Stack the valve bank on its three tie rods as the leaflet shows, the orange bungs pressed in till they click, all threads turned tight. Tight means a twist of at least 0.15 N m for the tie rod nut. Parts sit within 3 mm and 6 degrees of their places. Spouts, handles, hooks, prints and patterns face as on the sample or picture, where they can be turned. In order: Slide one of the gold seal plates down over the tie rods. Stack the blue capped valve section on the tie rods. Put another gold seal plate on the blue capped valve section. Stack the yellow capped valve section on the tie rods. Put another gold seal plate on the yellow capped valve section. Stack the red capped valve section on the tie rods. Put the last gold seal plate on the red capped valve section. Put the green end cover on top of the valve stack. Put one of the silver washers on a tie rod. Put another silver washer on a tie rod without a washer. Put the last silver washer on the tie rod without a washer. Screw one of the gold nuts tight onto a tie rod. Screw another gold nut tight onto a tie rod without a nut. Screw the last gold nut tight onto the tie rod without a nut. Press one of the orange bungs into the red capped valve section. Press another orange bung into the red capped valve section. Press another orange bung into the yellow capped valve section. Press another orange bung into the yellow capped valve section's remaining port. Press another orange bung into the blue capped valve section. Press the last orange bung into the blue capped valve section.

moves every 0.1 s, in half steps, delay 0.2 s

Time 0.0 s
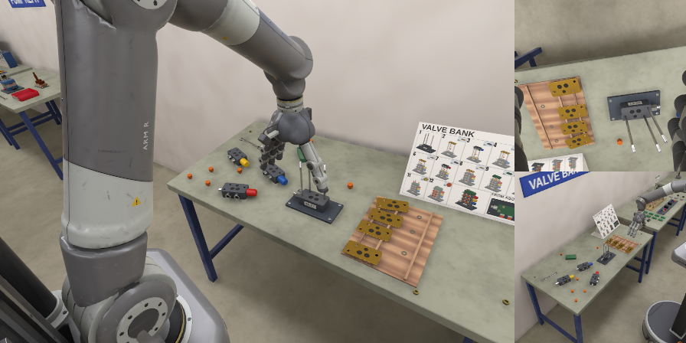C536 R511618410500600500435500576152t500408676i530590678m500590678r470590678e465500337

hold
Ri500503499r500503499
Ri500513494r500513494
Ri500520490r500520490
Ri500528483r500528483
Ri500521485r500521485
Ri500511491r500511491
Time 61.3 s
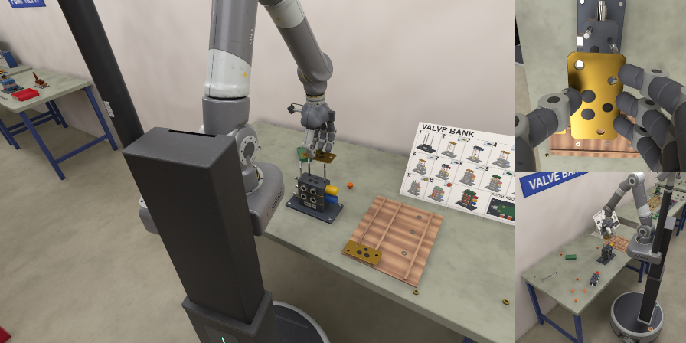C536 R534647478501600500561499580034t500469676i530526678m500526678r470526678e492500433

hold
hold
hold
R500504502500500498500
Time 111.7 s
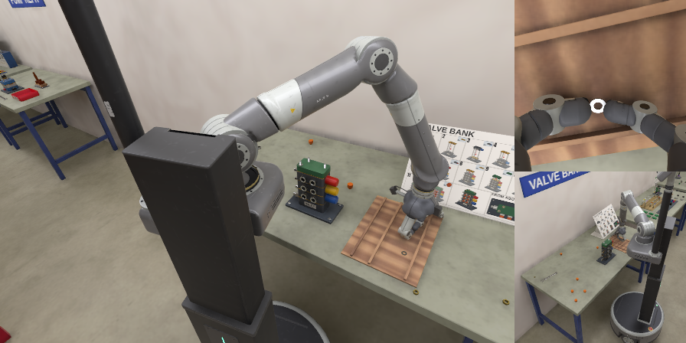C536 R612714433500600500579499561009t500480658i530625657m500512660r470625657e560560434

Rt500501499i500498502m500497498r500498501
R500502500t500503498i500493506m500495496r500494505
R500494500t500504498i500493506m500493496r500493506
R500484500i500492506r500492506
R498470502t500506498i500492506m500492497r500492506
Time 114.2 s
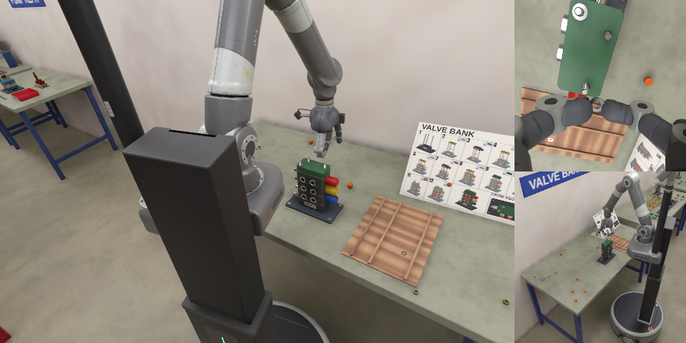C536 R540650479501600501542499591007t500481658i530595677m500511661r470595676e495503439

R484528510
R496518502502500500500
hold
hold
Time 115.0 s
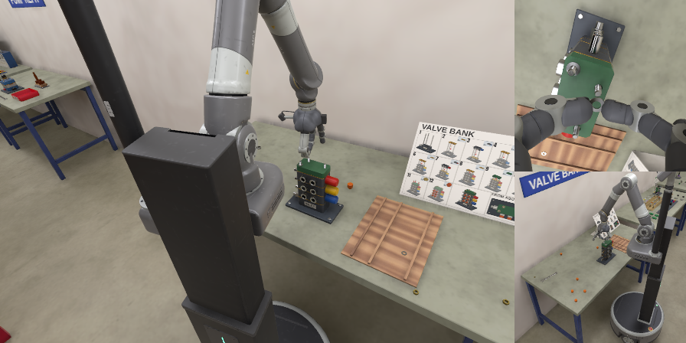C536 R529654486500600500538500592007t500481658i530595677m500511661r470595676e492504444

R500520500
R500516498
R500518500
R500516500
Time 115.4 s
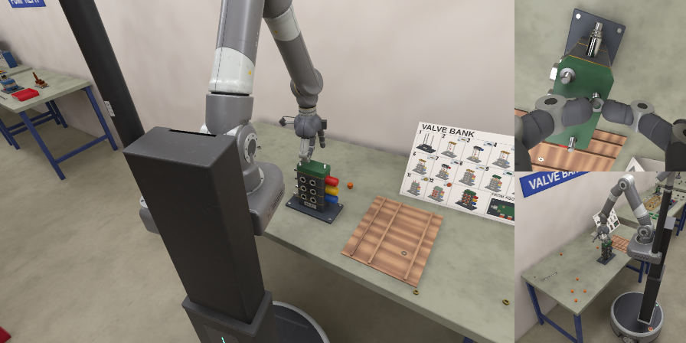C536 R530660486500600500538500592007t500481658i530595677m500511660r470595676e495507448

R500512500
hold
hold
hold
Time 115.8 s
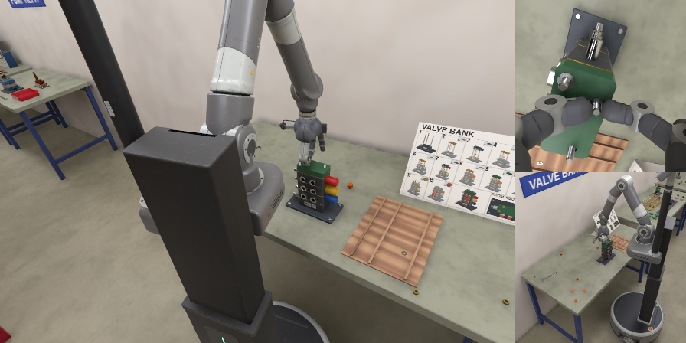C536 R530664486500600500538500592007t500481658i530595677m500511660r470595676e497509450

Rt500504498m500494497
Rt500501499m500498499
Rt500499500m500501500
Rt500498500m500502500
Rt500496500m500504500
Rt500495500m500505500
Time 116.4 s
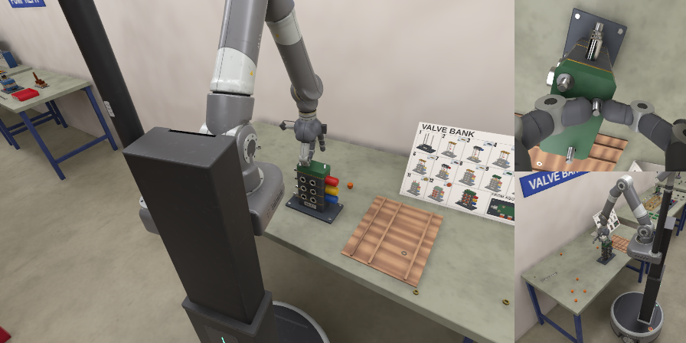C536 R530664486500600500538500592008t500480658i530595677m500511661r470595676e497509450

Rt500499500i500515492m500506500r500514493
Rt500501500i500520488r500517491
Rt500502500i500521487r500517490
Rt500502500i500516489r500516489
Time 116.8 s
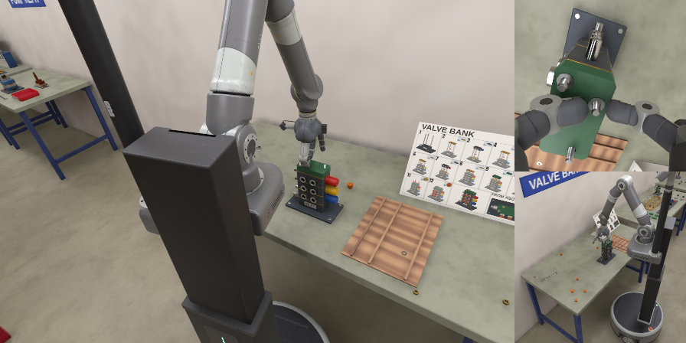C536 R530664486500600500538500592017t500476658i530598675m500516660r470598675e497509450

Ri500511492r500513490
Ri500506494r500509493
Ri500503497
R500496500t500496500i500503497m500504500r500502498
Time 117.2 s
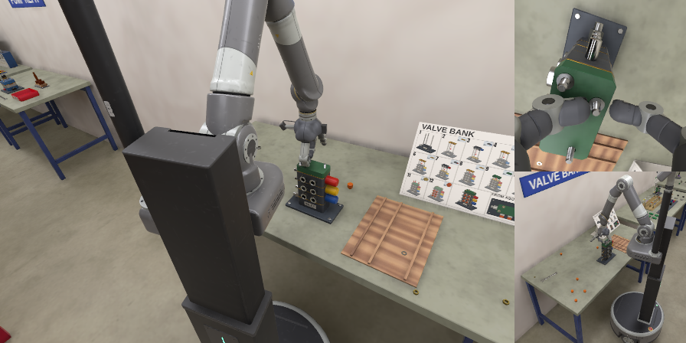C536 R530664486500600500538500592017t500479658i530621660m500519661r470620661e497509450

R500480500t500491500m500509500r500501499
R502462498
R508452488i500505496
R522456476
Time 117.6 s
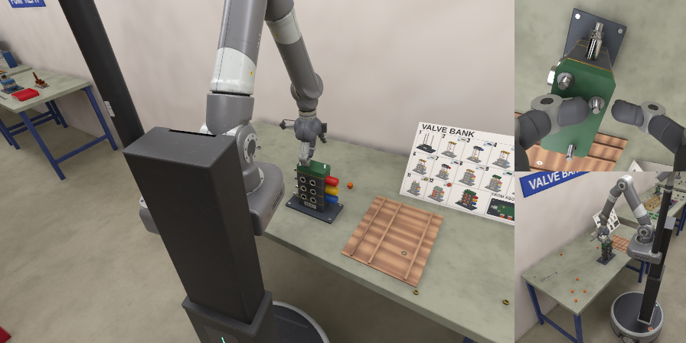C536 R530662486500600500538499592023t500476658i530621660m500522661r470624658e496508449

R549478449500506502500i500503497
R571502423498510502500
R580520411498514500500
R578532411500518500500
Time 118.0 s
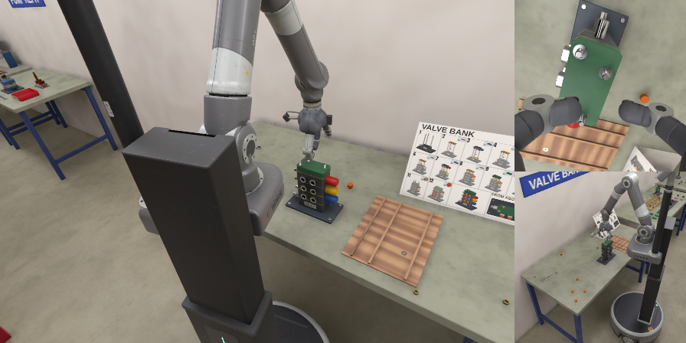C536 R535654480500600501540499592034t500470658i530625657m500528661r470625657e495503441

R576538413500518500500
R579542415500518500500
R579546415500518500500
R577548417500518498500
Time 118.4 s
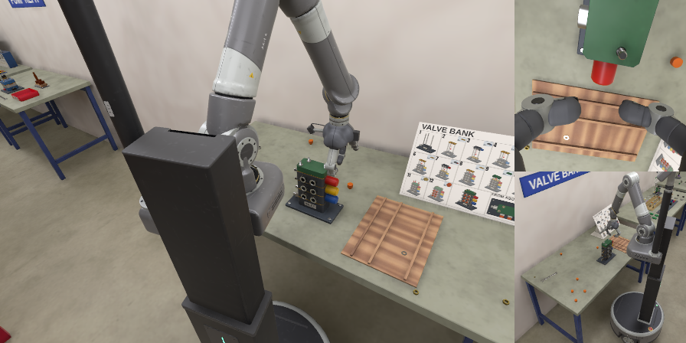C536 R553660461499600500551500586035t500470658i530625656m500528661r470625657e507506438

R573550419498518498500
R573554419498518498500
R571560421500518498500e578552477
R571562421500518498500
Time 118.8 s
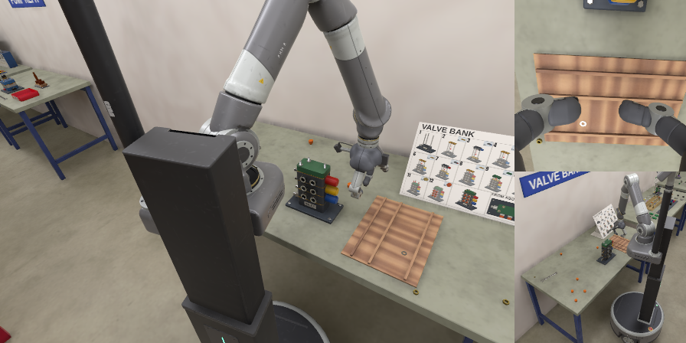C536 R570671442499600500562500578035t500470658i530625656m500528661r470625657e525514434

R569566423500518498500
R563572429500518498500
R557580437500516498500
R549584447500512498500
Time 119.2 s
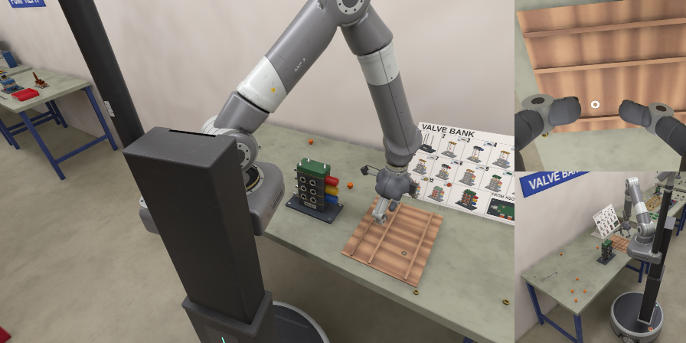C536 R585685424499600500573501569035t500470658i530625656m500528661r470625657e542527427

R531572467500508498500
R514550486
R504524496
hold
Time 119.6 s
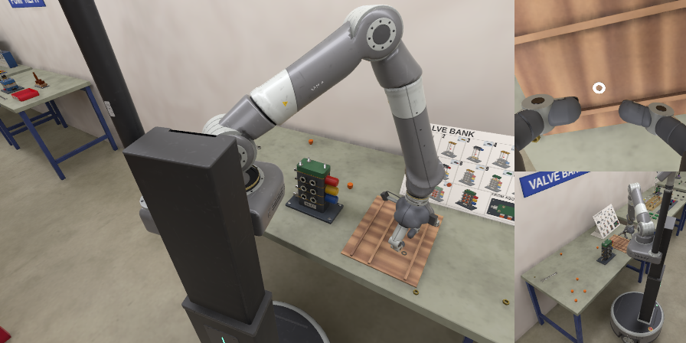C536 R596702412499600500579501561035t500470658i530625656m500528661r470625657e556543420

R500500502
hold
hold
hold
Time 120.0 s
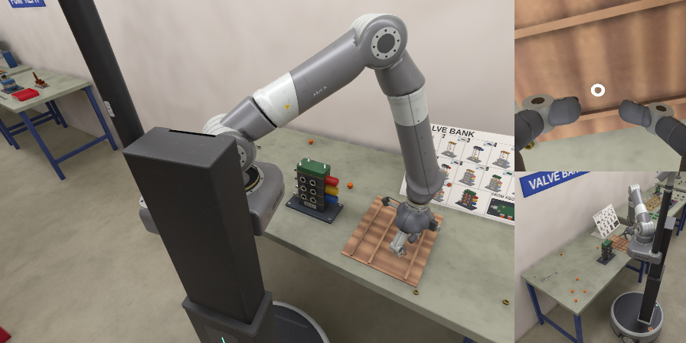C536 R596706412500600500579500561035t500470658i530625656m500528661r470625657e557546419

R498522500t500506500m500494500
R498544500
R500542500m500494500
R502526500t500503500m500494500
R498512500t500502500m500494500
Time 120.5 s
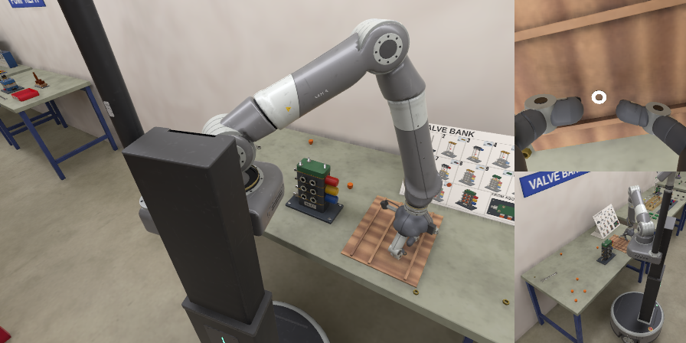C536 R596711412500600500579500561027t500473658i530625656m500524661r470625657e559550419

Rt500503500m500495500
Rt500503500m500495500
Rt500504500m500495500
Rt500504500m500495500
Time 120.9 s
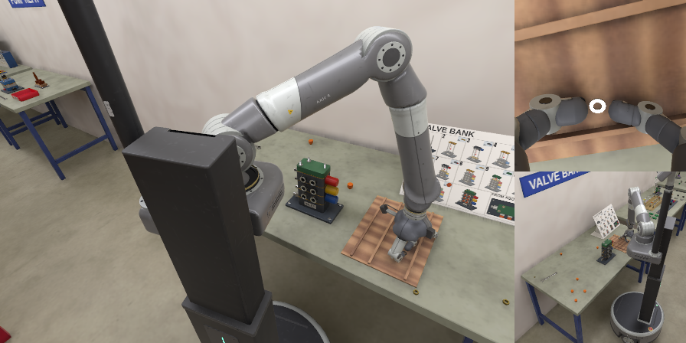C536 R596714412500600500579500561017t500477658i530625656m500517660r470625657e561553418

Rt500504500m500495500
Rt500504500m500495500
Rt500499500m500499500
Rt500501499i500498502m500497498r500498501
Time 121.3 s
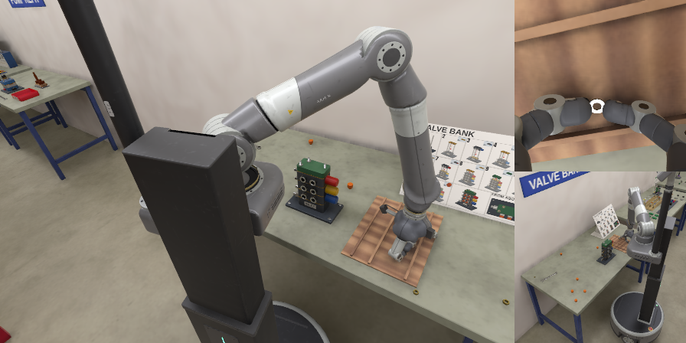C536 R596714412500600500579500561008t500480658i530625656m500512660r470625657e561553418

Rt500503498i500493506m500494497r500495504
Rt500505498i500493506m500493496r500493506
R500494500i500492506r500492506
R500482500t500506498i500492506m500492496r500492506
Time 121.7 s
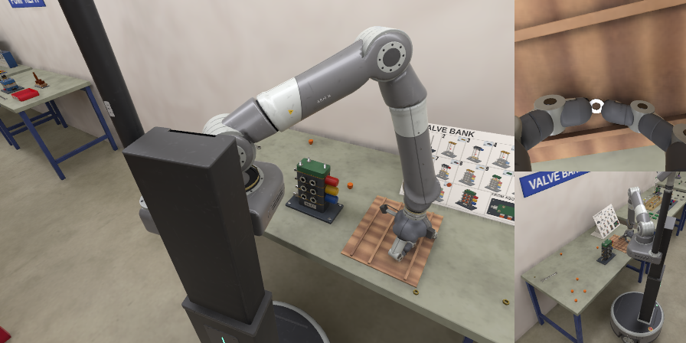C536 R596714412500600500579500561008t500480658i530621660m500511660r470621659e561553418

R498468500i500492506r500492506
R492452506t500506497i500492505r500492505
R476432528500498500500i500492505r500492505
R457416551500496500500i500492505r500492505
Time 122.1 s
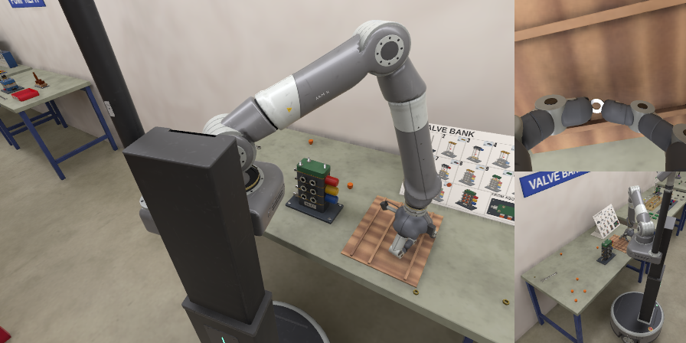C536 R596709412500600500579500561007t500481658i530612667m500511660r470612667e559549418

R443412567500494500500i500492505r500492505
R437416573500492502500i500492505r500492505
R435420575498492502500i500492504r500492504
R433424577498492502500
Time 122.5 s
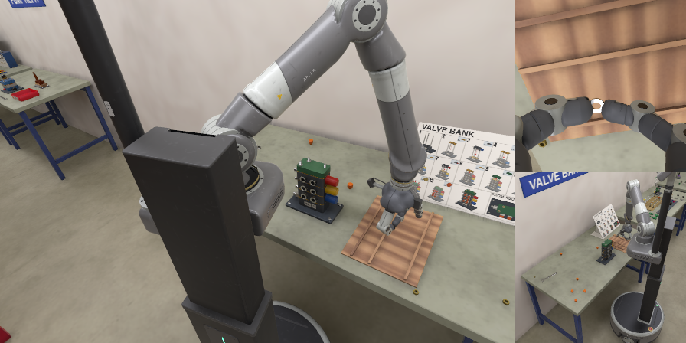C536 R586691424501600501577499564007t500481658i530603673m500511660r470602673e548533425

R429428581500492502500
R427430581500492502500i500498501r500498501
R427432583500492502500
R427434585500492502500
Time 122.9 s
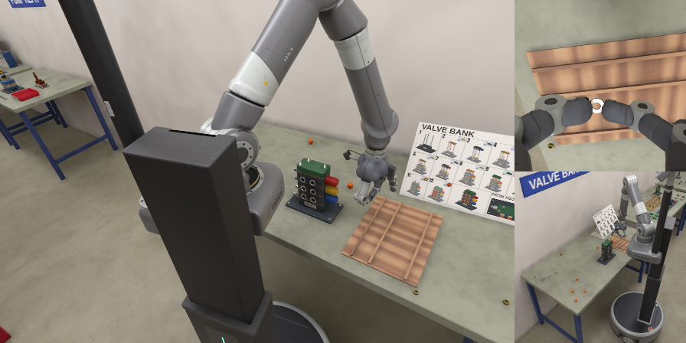C536 R571674441501600500573499568007t500481658i530596676m500511660r470596676e529518435

R427438585498490502500e406464522
R427444585498490500500e412470516
R427454585500494500500e428476507
R433466577500496502500e446484507
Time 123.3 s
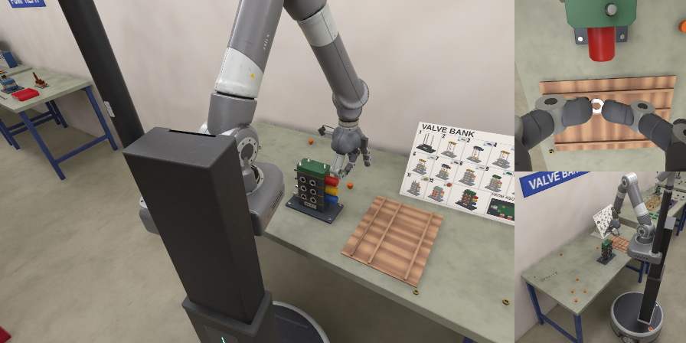C536 R555659460501600500568500573007t500481658i530595676m500511660r470595676e508508440

R457486549
R484504522
R498508506
hold
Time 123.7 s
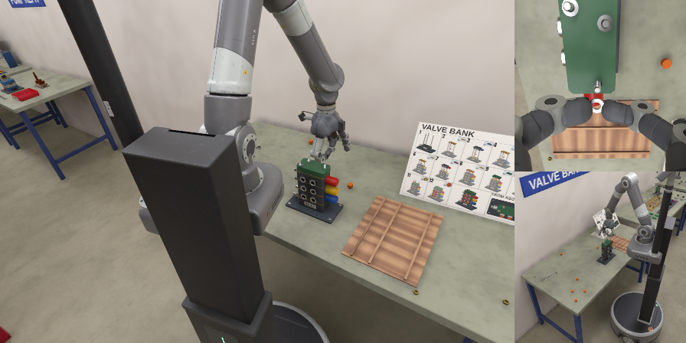C536 R543654474501600499566500575007t500481658i530595676m500511660r470595676e495504442

hold
R498506498
R498516498502500500500
R500522498
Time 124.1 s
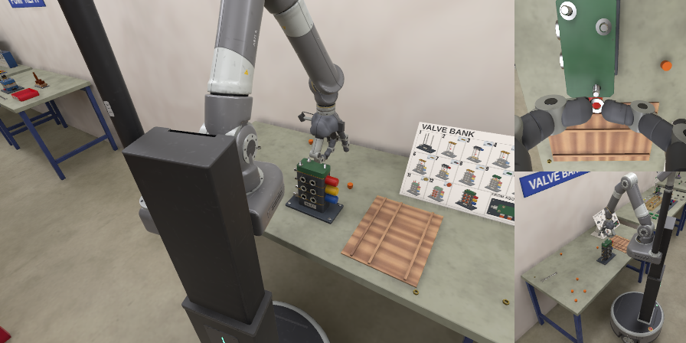C536 R543655474500600500566500575007t500481658i530595676m500511660r470595676e496504443

R500524500
R500520500
R500516500
R500516500
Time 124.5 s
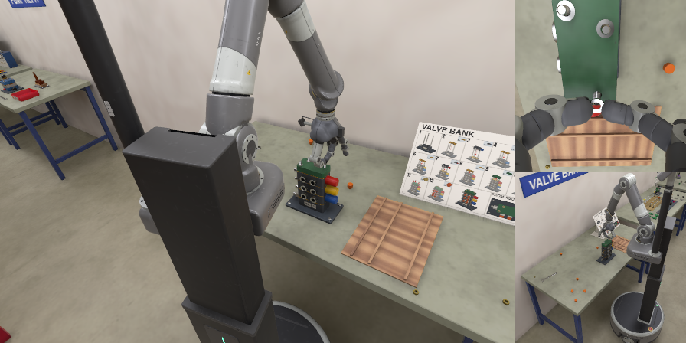C536 R542659474500600500566500575007t500481658i530595676m500511660r470595676e498506445

R500516500
R500514500
R500510500
R500504500
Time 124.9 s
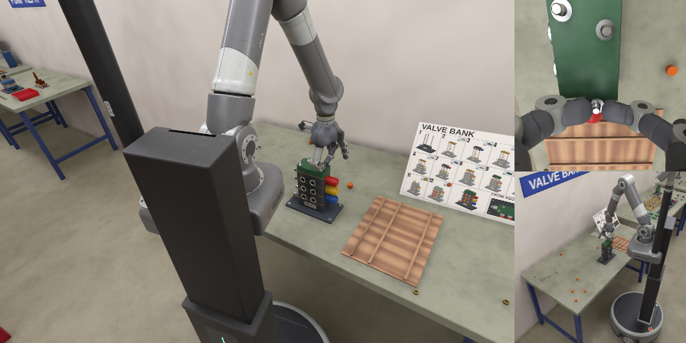C536 R542663474500600500566500575007t500481658i530595676m500511660r470595676e500508447

hold
hold
Rt500504497m500494497
Rt500501499m500498499
Rt500499500m500501500
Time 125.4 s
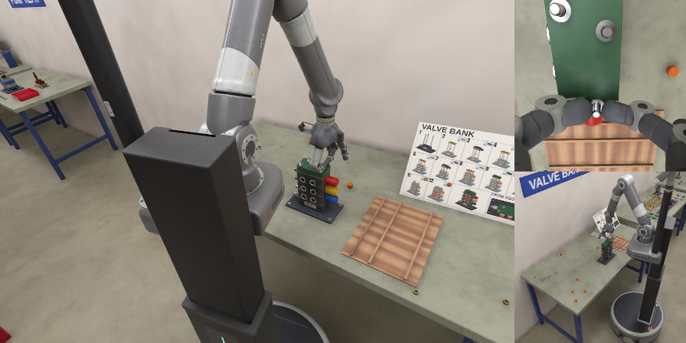C536 R542664474500600501566500575007t500481658i530595676m500511660r470595676e501509448

Rt500498500m500502500
Rt500496500m500504500
Ri500505497m500507500r500505497
Rt500499500i500517491r500517491
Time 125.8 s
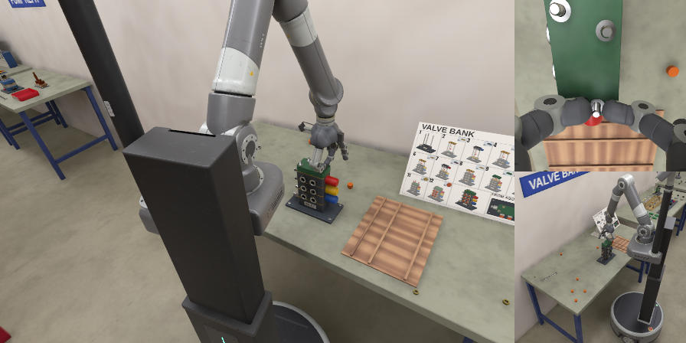C536 R542664474500600501566499575010t500479658i530595676m500512660r470595676e501509448

Rt500501500i500519489r500517491
Ri500518488r500516490
Ri500512491r500512491
Ri500510492r500510492
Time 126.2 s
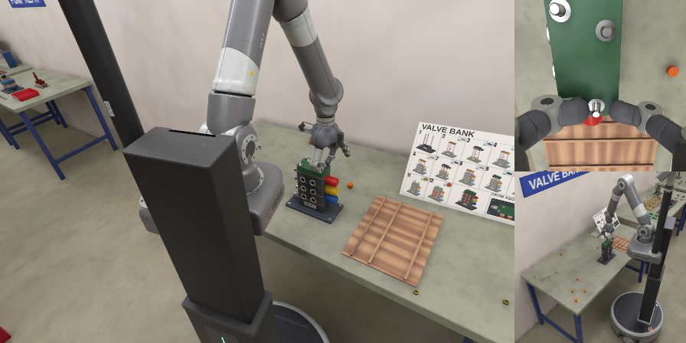C536 R542664474500600501566499575017t500478658i530611668m500518660r470611668e501509448

Rr500508493
Ri500504496
R500496500t500496500i500502498m500504500r500503497
R500480500t500495500m500506500
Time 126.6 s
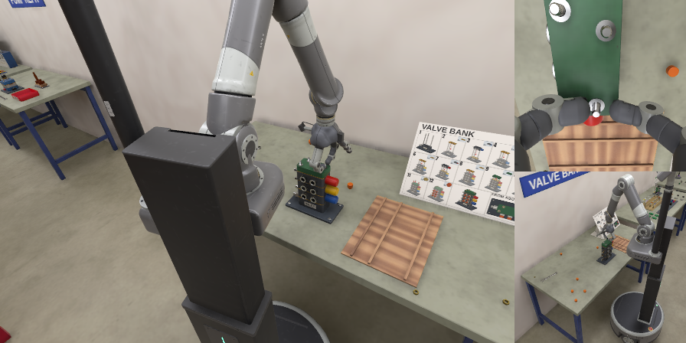C536 R542664474500600501566499575017t500478658i530623659m500519660r470622659e501509448

R502462498
R508456488
R522460476
R551480449
